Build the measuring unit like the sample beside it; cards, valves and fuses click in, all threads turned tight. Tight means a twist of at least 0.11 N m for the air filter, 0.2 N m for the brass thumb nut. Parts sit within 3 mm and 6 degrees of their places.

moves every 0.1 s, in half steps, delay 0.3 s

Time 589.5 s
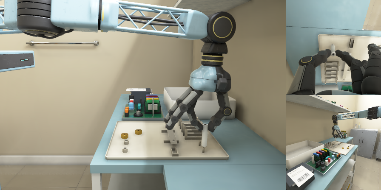C511 R544556419495600500400495501010t500482675i530607670m500515677r470607670e432478413

R476472563
R471476580
R467476590
R466476594e492486494
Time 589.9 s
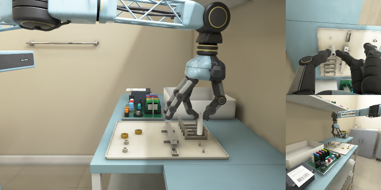C511 R541550426495600500400495501010t500482675i530600675m500515677r470600675e431474411

R464478594e495488497
R465480596e501486504
R465482596e504486507
R465482596e507486511
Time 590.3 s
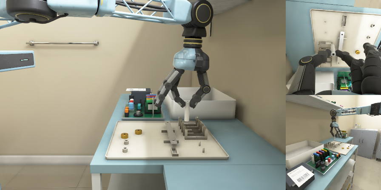C511 R533545448495600499400495501010t500482675i530599675m500515677r470599675e429469409

R464484594e509488514
R465486596e512492518
R465486598e515492521
R463486597e516490523
